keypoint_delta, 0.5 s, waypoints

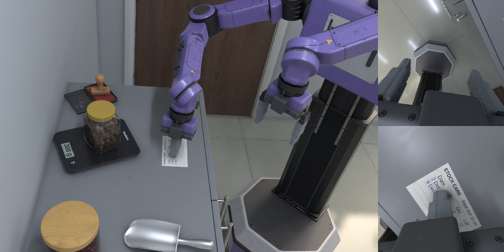R 54 870 846, -5 99 -16, -95 0 30, 0. L 298 660 756, 0 100 0, -75 0 67, 94. Camera 884, 8 67 74, 99 -11 0

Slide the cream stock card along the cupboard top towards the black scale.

R503504470504500497495500500 L499501499500500500500500500
